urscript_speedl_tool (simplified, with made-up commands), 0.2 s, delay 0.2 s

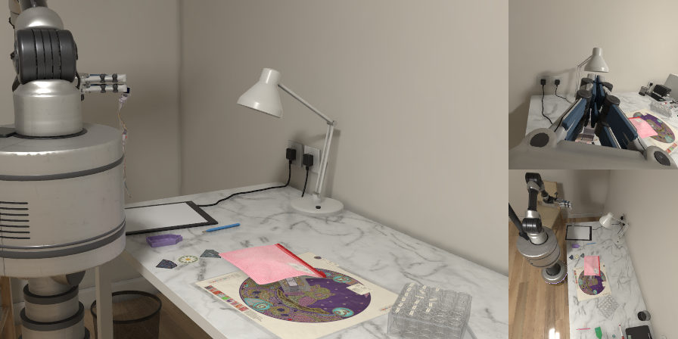R -376 228 1890, 99 -2 12, 12 1 -99, 1. Camera 631, 1 24 97, 100 -2 0

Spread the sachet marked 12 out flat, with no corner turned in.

speedl(in_tool([0.014, 0.000, -0.023, 0.08, 0.50, 0.01]), a=5)
rq_move(252)
